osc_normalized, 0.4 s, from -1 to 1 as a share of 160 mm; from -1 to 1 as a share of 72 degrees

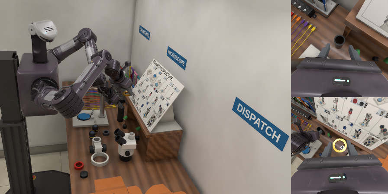R 483 -185 357, 50 36 -79, 59 -81 0, 47. L 501 60 138, 54 30 -79, 50 -87 1, 61. Base. Camera 133 -1339 942, 33 83 -45, 94 -31 11

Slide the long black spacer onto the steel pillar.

[0.017, 0.473, 0.152, 0.000, 0.004, 0.114, 0.42, 0.002, 0.001, -0.001, 0.000, 0.000, 0.000, -0.11, 0.000, 0.000, 0.000]
